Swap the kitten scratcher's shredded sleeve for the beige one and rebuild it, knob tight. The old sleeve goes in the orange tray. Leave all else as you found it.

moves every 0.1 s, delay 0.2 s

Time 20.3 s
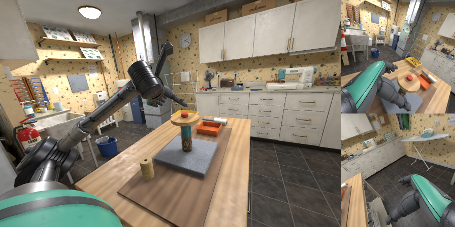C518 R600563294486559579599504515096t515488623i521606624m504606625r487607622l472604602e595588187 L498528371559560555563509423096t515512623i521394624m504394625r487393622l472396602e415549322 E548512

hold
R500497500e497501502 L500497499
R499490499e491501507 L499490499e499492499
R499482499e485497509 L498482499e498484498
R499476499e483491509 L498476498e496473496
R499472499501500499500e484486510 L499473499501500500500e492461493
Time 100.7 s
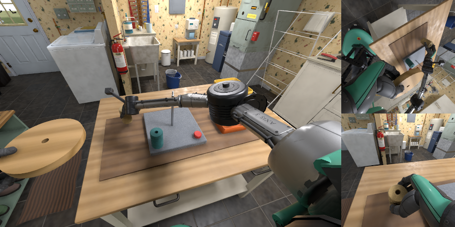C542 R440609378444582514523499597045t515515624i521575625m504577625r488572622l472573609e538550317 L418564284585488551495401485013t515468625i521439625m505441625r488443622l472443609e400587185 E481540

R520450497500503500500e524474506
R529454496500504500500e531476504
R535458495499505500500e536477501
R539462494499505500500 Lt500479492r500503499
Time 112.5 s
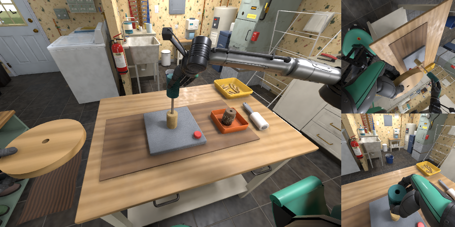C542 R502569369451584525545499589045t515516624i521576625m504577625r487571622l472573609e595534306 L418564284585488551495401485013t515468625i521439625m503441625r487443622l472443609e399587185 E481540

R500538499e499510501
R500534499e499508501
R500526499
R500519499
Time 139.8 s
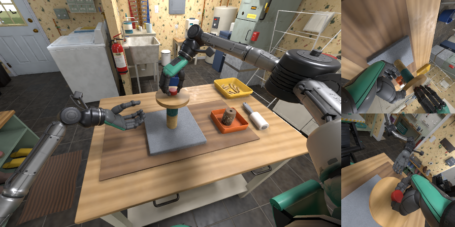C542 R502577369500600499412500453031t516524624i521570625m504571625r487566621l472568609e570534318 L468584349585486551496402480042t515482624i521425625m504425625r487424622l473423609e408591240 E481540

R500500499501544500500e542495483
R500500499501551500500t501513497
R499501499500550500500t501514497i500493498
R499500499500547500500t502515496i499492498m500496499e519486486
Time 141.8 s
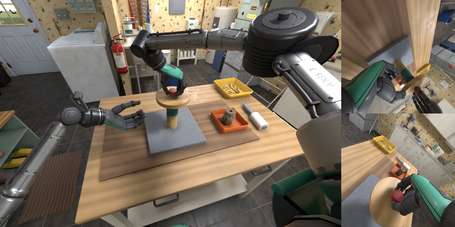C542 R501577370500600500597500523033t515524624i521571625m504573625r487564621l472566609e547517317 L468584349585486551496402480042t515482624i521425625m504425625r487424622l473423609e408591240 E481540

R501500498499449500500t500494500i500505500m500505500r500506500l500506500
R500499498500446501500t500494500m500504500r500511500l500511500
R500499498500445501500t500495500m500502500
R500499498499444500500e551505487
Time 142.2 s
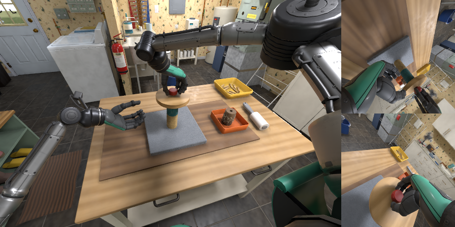C542 R501577369500600500557500582043t515519624i521576625m504577625r487572622l472574610e564513315 L468584349585486551496402480042t515482624i521425625m504425625r487424622l473423609e408591240 E481540

R501500498499445500500
R502500498500446501500e544512484
R502499499500447501500
R502499500499450501500
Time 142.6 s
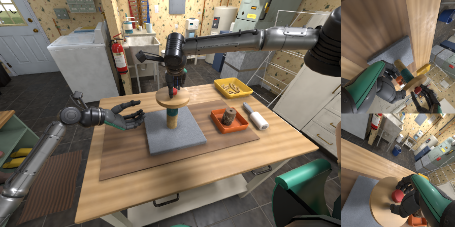C542 R501577368501600500488500599046t515516624i521577625m504578625r487577621l472580610e584517309 L468584349585486551496402480042t515482624i521425625m504425625r487424622l473423609e408591240 E481540

R502500501499455501500
R501500501499457502500
R501500502499457501500
R501499502500457501500t500501500i500499500e492523510
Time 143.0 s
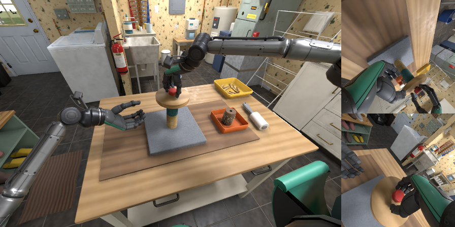C542 R501577368500600500420500560046t515516624i521577625m504578625r487577621l472580609e591524307 L467584349585486551496402480042t515482624i521425625m504425625r487424622l473423609e408591240 E481540

R501499501499454501500t500506500i500495500m500494500r500495500l501495500
R502501501498449501500t500505500m500490500l501490500
R500499502499450501500t500504500i500495500m500495500r500495500l500495500
R499500501499457501500t500503500i500495500m501500500r500495500l500496500
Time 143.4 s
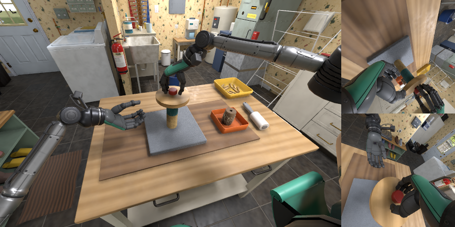C542 R502576368501600500400501505040t515519624i521574626m504574625r487575622l472577610e583531313 L468584348585487551496402480042t515482624i521425625m504425625r487424622l473423609e408591240 E481540

R500500499499481500500t500503501i500495500m501501500r500495500l500498500
R500500498500512500500t499499500i500499500m500499500r500496500l500496500
R501500499500536499500t500506499i500497499m500497499r500496500l500496500
R501500498500549499500t501513497i499494498m500495499e540490481
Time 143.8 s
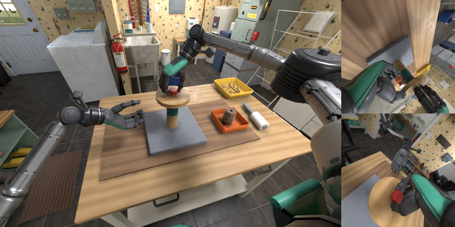C542 R502576369500600500407500463035t516521625i521570626m504572626r487569621l473571610e577534315 L468584348585486551496402480042t515482624i521425625m504425625r487424622l473423609e408591239 E481540

R500500499501552500500t501516496i499492498m500495498
R499499499501549501500m500494498
R499499499501546500500t502514497i500489498m500492498r500498500l500498500
R499499500500545500500e506486494
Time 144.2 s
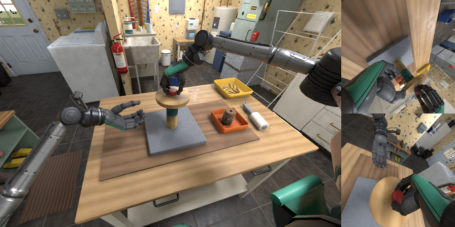C542 R502577369500600500408500539030t514525624i521570625m504571625r487565621l472567610e590530309 L467584349585486551496402480042t515482624i521425625m504425625r487424622l473423609e408591240 E481540

R499499500501545500500
R499499499501547499500
R499499500501551499500e478485510
R499499500501553499500
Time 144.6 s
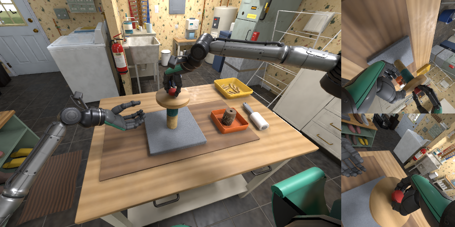C542 R501577368499600500453500588030t514525624i522569626m503571626r487564621l472566610e589525308 L468584349585486551496402480042t515482624i521425625m504425625r487424622l473423609e408591240 E481540

R500499500501555499500t502512498i499491498
R500499501500556499500t502511498e452489516
R500499501500556499500
R500499500501556498500t502510498i499492498m501493498
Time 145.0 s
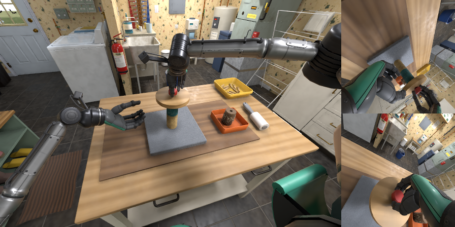C542 R501577369499600500531501595030t515525624i522569626m504571626r487564621l472566610e574520314 L468584349585486551496402480042t515482624i521425625m504425625r487424622l473423609e408591240 E481540

R500499500500557498500t501509498i499493498m501494498e446501508
R500499500500552498500t500505499i499496499m500497499e448493502
R500499500500544498500t499500500i500500501m499500500e454489497
Rt500499500i500501500m500501500r500501500l500501500e474490496
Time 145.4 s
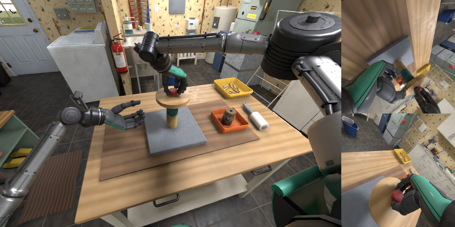C542 R501577370500600500590500543031t515524624i522569625m504571626r487564621l472566610e552519317 L468584349585487551496402480042t515482624i521425625m504425625r487424622l473423609e408591240 E481540

R500499499500492500500t500499500i500501500m500501500r500502500l500502500
R500499498500466500500t501498500i500502500m500502500r500503500l500503500e527486496
R500499498500452500500t500497500i500502500m500502500r500504500l500504500
R500499498499446500500t500493500i500507499m500506499r500511500l500511500
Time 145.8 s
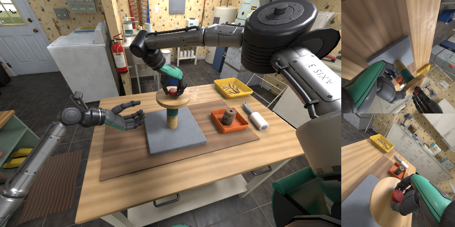C542 R501577370500600500593500538034t515523624i522571626m503573626r487565621l472567610e551514316 L468584349585486551496402480042t515482624i521425625m504425625r487424622l473423609e408592240 E481540

R500499498499445501500m500504499r500511500l500512500
R500500498500445501500t500496500i499504500
R500499498500445501500t500499500i499500500l500503499e551508486
R501499498499446501500
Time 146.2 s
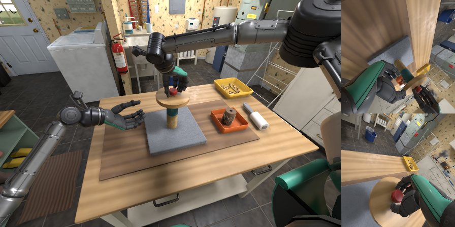C542 R501577369500600500537500593046t515516624i522578625m503578625r487576622l472579610e572513313 L468584349585486551496402480042t515482624i521425625m504425625r487424622l473423609e408591240 E481540

R502499499499447501500
R502500500500450501500e529516489
R502500501500454501500
R501499501499457502500
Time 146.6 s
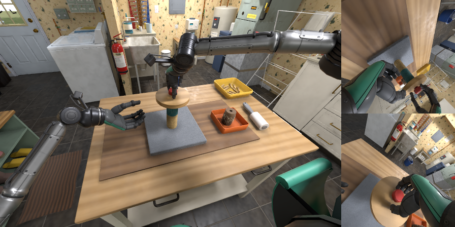C542 R501577368501600500458501591046t515516624i521577625m503578625r487578622l472580609e588519308 L467584349585486551496402480042t515482624i521425625m504425625r487424622l473423609e408591240 E481540

R501500501499458502500
R501500501499457501500e496525508
R502500502499456501500t500504500i500497500m501497500r500497500l500495500e487530512
R502500502499452501500t500506500i500491500m501492500r500495500l500494500
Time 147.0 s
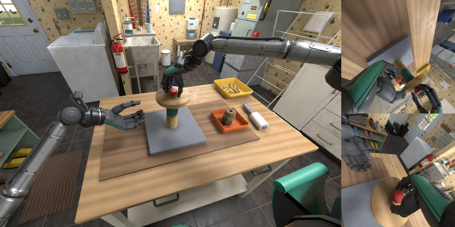C542 R501577368500600500412500547046t515516624i521577625m503578625r487578622l472580609e590527309 L467584349585486551496402480042t515482624i521425625m504425625r487424622l473423609e408591240 E481540

R501500502499449501500i500495500m500490500l500494500
R499498501499453501500t500505500i500495500m500496500r500495500l500494500
R500500500499463500500t500504500i501500500m500501500r500495500
R501500499500479500500t500501500i500501500
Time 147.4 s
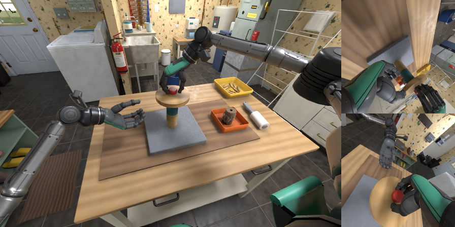C542 R502576369500600500403500477035t515521624i521572626m504570625r487573622l472574609e577533315 L468583348585487551496402480042t515482624i521425625m504425625r487424622l473423609e408591240 E481540

R501499499500493500500t500505499i500497500m500497500r500495500l500496500
R500499500t500512497i499493498m500494499
Rt501517496i500490498m500493499
R499500500500504500500t500510498i500495499m500496499
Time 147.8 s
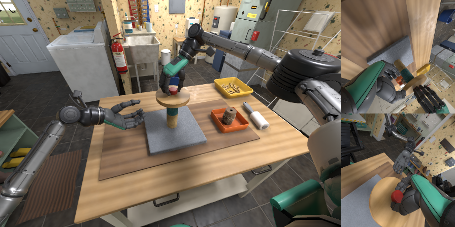C542 R502576369499600500412499452032t515523624i521571626m504571626r487567622l472568609e571534318 L468583348585486551496402480042t515482624i521425625m504425625r487424622l473423609e408591240 E481540

R499500500500517500500t500511498i500494499m500495499r500498500l500498500e519494493
R500500499500532499500t500512498
R500500499501545499500t500514497i499493499m500494499
R499501499501551500500t501511498i499494499m500495499
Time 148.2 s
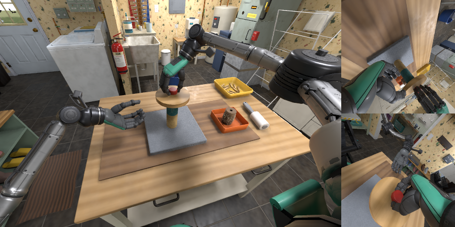C542 R502577369500600500403500476031t515524624i521569625m504570626r487564622l472566609e578533315 L467584349585486551496402480042t515482624i521425625m504425625r487424622l473423609e408591240 E481540

R499500499501550500500t501512497m500494498
R499500499500547500500e518487487
R499501500500545500500t502512497
R500500500501544500500
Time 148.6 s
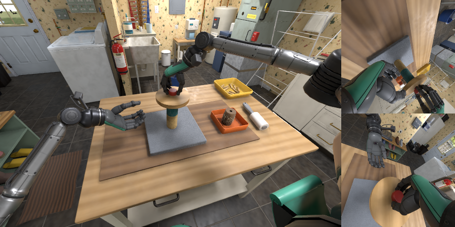C542 R501577369500600500408500539030t514524624i521569625m503570626r487564621l472565609e591529308 L467584349585486551496402480042t515482624i521425625m504425625r487424622l473423609e408591240 E481540

R500500499501545499500
R500500500500550499500
R499500500500554499500
R499500500501556498500i500492498m501493498
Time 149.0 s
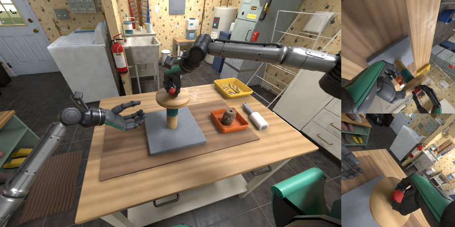C542 R501577368499600500453500588030t515525624i521570626m503571626r487564621l472565609e588525309 L467584349585486551496402480042t515482624i521425625m504425625r487424622l473423609e408591240 E481540

R500500501501557498500
R500500501500556498500e448491516
R500500501500556498500t502513497
R500500500500556498500i499492498m500493498e446496509
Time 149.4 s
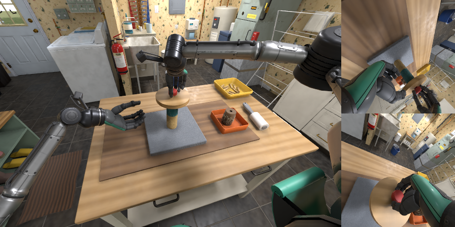C542 R501577369499600500543500590030t515525624i521570625m504571626r487564621l472565609e571522316 L468584349585486551496402480042t515482624i521425625m504425625r487424622l473423609e408591240 E481540

R501500500500554498500t501510498i499494499m500495499e447490503
R501499500499548498500t500503500i500498500m500498500e451487498
R500499499500534499500t500499500i500501500m500501500r500501500l500501500e465489496
R500499499500504500500t500499500i500501500m500502500r500502500l500502500
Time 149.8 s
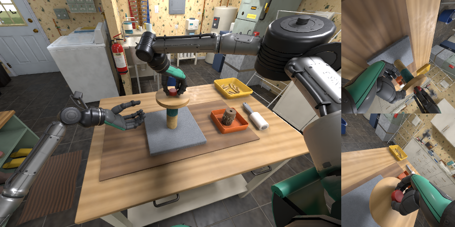C542 R501577370500600501591500541030t515524624i521570625m504570626r487564621l472565609e549518317 L468584349585486551496402480042t515482624i521425625m504425625r487424622l473423609e408592240 E481540

R500499499499475500500t500498500i500502500m500502500r500503500l500503500
R501499498499456500500t500497500i500502500m500502500r500503500l500503500e535487496
R500499498500448500500t500493500i500506500m500505500r500508500l500508500
R500499498500445500500i500505500r500511500l500511500
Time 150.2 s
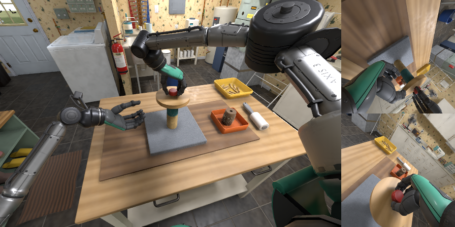C542 R501577370500600500583500556036t515522624i521573626m504574626r487567622l472568609e554514316 L467584349585486551496402480042t515482624i521425625m504425625r487424622l473423609e408591240 E481540

R500500498499445501500t500496500i500503500m500502499
R501500498499445501500l500505500
R501500498500445501500e548511485
R501499498500447501500
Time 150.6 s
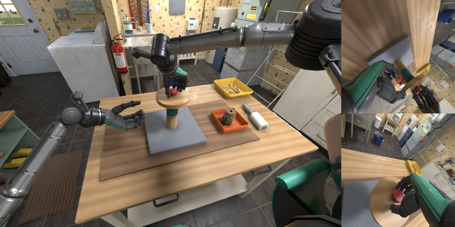C542 R501577369500600499525500597046t515516624i521578626m504577625r487577622l472578609e576515312 L467584349585486551496402480042t515482624i521425625m504425625r487424622l473423609e408591240 E481540

R501499499500449501500
R502499500500452501500
R502499501499456501500e513511495
R501500501499457501500
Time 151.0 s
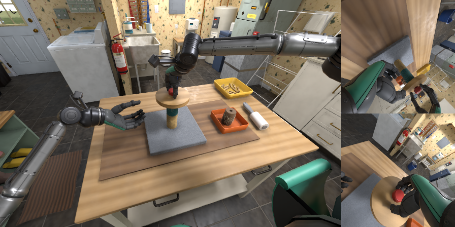C542 R501577368501600500442500581046t515516624i521578626m504577625r487577622l472579609e590520307 L467584349585486551496402480042t515482624i521425625m504425625r487424622l473423609e408591240 E481540

R501500502499457501500e497522507
R501500502499457501500t500502500i500498500m500499500r500499500l500498500e492531510 Le500500500
R502500502499454501500t500506500i500494500m500494500r500495500l500494500
R502500502499449501500m500495500
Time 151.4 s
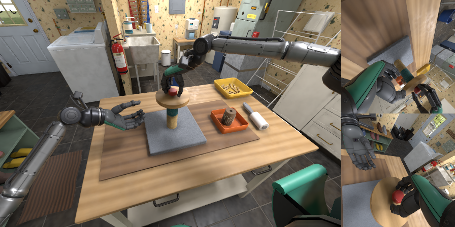C542 R502577368501600500405501530045t515517624i521577626m504577625r487577622l472579609e589529309 L467584349585486551496402480042t515482624i521425625m504425625r487424622l473423609e408591240 E481540

R500500501499451501500i500494500m500495500r500495500l501494500
R499500500499458501500t500504500i500494500m501500500r500495500l501495500
R500500500499484500500m500501500r500495500
R500500499499515499500i500497499m500499500r500494500l500496500
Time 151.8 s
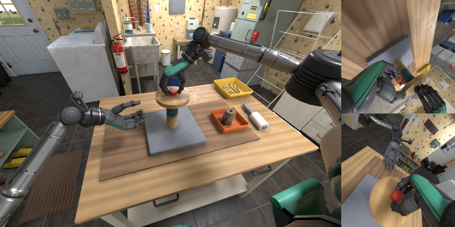C542 R502577369500600500405500468034t515522624i521571626m504571625r487572622l472572609e574534316 L468584349585487551496402480042t515482624i521425625m504425625r487424622l473423609e408591240 E481540

R501500498500538499500t500511497i499495498m500497499e535493486
R501500498501550500500t502517496i499492498m500495499
R500499499501551500500t502516496i499492498
R499499499500548500500t503515497i499489498m500494499r500499500l500498500
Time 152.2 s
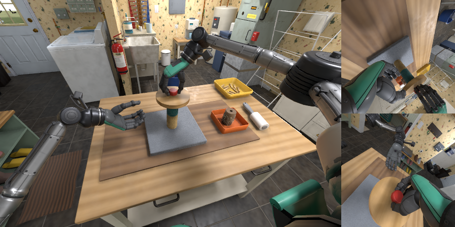C542 R502577369501600500400501496031t514524624i521570625m504571625r487565622l473568609e585533312 L467584349585486551496402480042t515482624i521425625m504425625r487424622l473423609e408591240 E481540

R498499499501546500500t503514497
R499499499501545500500l500499500e504484495
R499499499501545500500
R499499500501548499500t503513497e488495507
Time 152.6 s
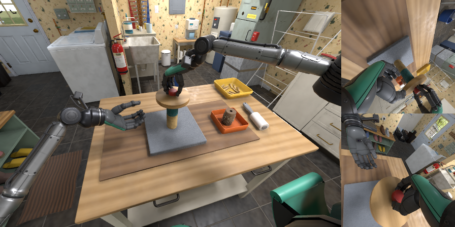C542 R501577368500600500427500568030t514525624i521570626m504571625r487564622l473566609e592527307 L468584349585486551496402480042t515482624i521425625m504425625r487424622l473423609e408591240 E481540

R499499500500553499500t503512497i500490497
R499499500501555499500t502511497
R499499501501556499500
R499499501501557499500i499490498e450490517
